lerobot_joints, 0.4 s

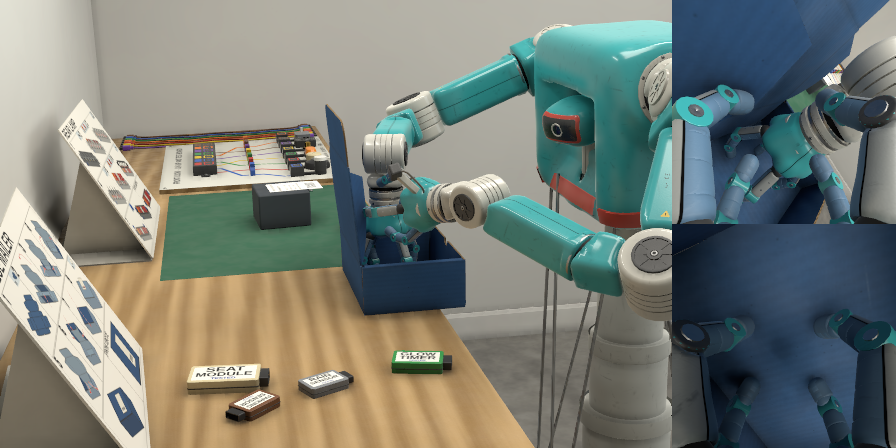R joints 71 13 -68 77 -111 90 139, 444 12 815, 0 1 -100, -42 91 1, 61, tips 0 -37 123, 37 0 123, 0 38 123, -37 0 123. L joints 25 48 -34 123 -120 27 -5, 456 94 958, 52 -83 -20, 11 -17 98, 64, tips 0 39 123, 37 0 123, 0 -39 123, -39 0 123. Torso joints 416. Base. Camera 713 1724 1372, -10 -96 -26, -99 12 -4
{"right_j1.pos": 71.3, "right_j2.pos": 13.5, "right_j3.pos": -67.7, "right_j4.pos": 77.3, "right_j5.pos": -111.4, "right_j6.pos": 89.9, "right_j7.pos": 139.2, "right_grip.pos": 49, "right_thumb_x.pos": 0.0, "right_thumb_y.pos": -37.2, "right_thumb_z.pos": 122.6, "right_index_x.pos": 37.1, "right_index_y.pos": 0.0, "right_index_z.pos": 122.7, "right_middle_x.pos": 0.0, "right_middle_y.pos": 37.6, "right_middle_z.pos": 122.9, "right_ring_x.pos": -36.9, "right_ring_y.pos": 0.0, "right_ring_z.pos": 123.0, "left_j1.pos": 24.8, "left_j2.pos": 47.7, "left_j3.pos": -33.9, "left_j4.pos": 122.9, "left_j5.pos": -119.9, "left_j6.pos": 27.0, "left_j7.pos": -5.1, "left_grip.pos": 51, "left_thumb_x.pos": 0.0, "left_thumb_y.pos": 39.0, "left_thumb_z.pos": 123.2, "left_index_x.pos": 37.3, "left_index_y.pos": 0.0, "left_index_z.pos": 122.5, "left_middle_x.pos": 0.0, "left_middle_y.pos": -38.7, "left_middle_z.pos": 122.9, "left_ring_x.pos": -39.0, "left_ring_y.pos": 0.0, "left_ring_z.pos": 123.2, "t1.pos": 416.3, "forward.pos": 0.0, "left.pos": 0.0, "turn_left.pos": 0.0}

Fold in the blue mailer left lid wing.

{"right_j1.pos": 70.6, "right_j2.pos": 13.1, "right_j3.pos": -68.3, "right_j4.pos": 76.4, "right_j5.pos": -111.5, "right_j6.pos": 89.5, "right_j7.pos": 138.7, "right_grip.pos": 48, "right_thumb_x.pos": 0.0, "right_thumb_y.pos": -36.6, "right_thumb_z.pos": 123.0, "right_index_x.pos": 37.8, "right_index_y.pos": 0.0, "right_index_z.pos": 123.8, "right_middle_x.pos": 0.0, "right_middle_y.pos": 37.3, "right_middle_z.pos": 123.9, "right_ring_x.pos": -37.7, "right_ring_y.pos": 0.0, "right_ring_z.pos": 124.3, "left_j1.pos": 29.9, "left_j2.pos": 46.1, "left_j3.pos": -35.8, "left_j4.pos": 116.6, "left_j5.pos": -118.7, "left_j6.pos": 26.6, "left_j7.pos": -5.4, "left_grip.pos": 52, "left_thumb_x.pos": 0.0, "left_thumb_y.pos": 39.3, "left_thumb_z.pos": 123.3, "left_index_x.pos": 40.9, "left_index_y.pos": 0.0, "left_index_z.pos": 123.7, "left_middle_x.pos": 0.0, "left_middle_y.pos": -39.3, "left_middle_z.pos": 123.0, "left_ring_x.pos": -39.3, "left_ring_y.pos": 0.0, "left_ring_z.pos": 123.4, "t1.pos": 416.0, "forward.pos": 0.2, "left.pos": 0.0, "turn_left.pos": 0.0}
